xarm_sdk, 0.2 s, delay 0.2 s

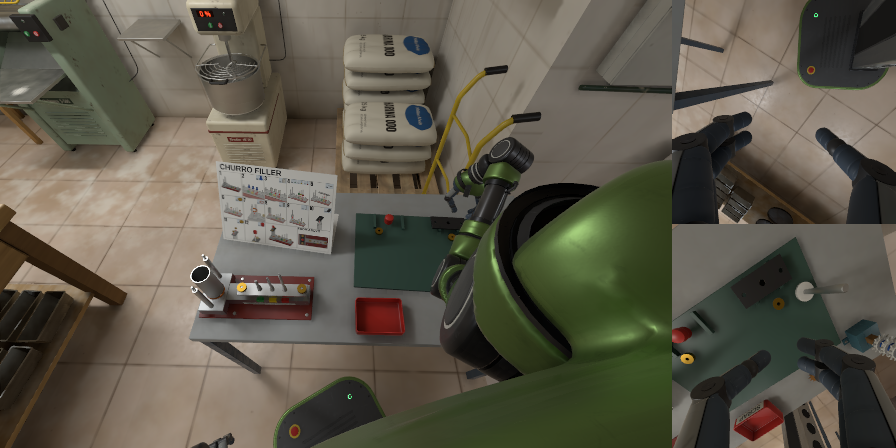R 392 -648 1036, -14 -8 -99, -83 -53 16, 28, tips 0 -23 146, 12 22 147, -12 22 146. L 139 215 893, 27 -2 -96, -96 7 -27, 70, tips 0 44 145, 12 -43 147, -12 -43 147. Base. Head -28 54. Camera 95 -36 1731, 51 -27 -81, -47 -88 0
right.set_servo_cartesian([392.3, -648.0, 1035.6, 170.6, 0.5, -57.8])
right.set_gripper_position(190)
right.move_thumb(0.0, -23.1, 145.6)
right.move_index(11.5, 22.5, 146.9)
right.move_middle(-11.5, 21.9, 146.3)
left.set_servo_cartesian([138.6, 215.1, 892.8, -164.2, 0.0, -94.4])
left.set_gripper_position(470)
left.move_thumb(0.0, 43.9, 145.3)
left.move_index(11.5, -42.9, 146.5)
left.move_middle(-11.5, -42.9, 146.5)
base.move(0.0, 0.0, 0.0)
head.move(-27.9, 54.4)

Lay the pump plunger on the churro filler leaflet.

right.set_servo_cartesian([351.5, -739.2, 1031.4, 170.0, 0.1, -58.4])
right.set_gripper_position(188)
right.move_thumb(0.0, -23.0, 145.1)
right.move_index(11.5, 22.1, 146.1)
right.move_middle(-11.5, 21.9, 146.1)
left.set_gripper_position(474)
left.move_thumb(0.0, 43.7, 145.3)
left.move_index(11.5, -43.3, 146.5)
left.move_middle(-11.5, -43.3, 146.5)
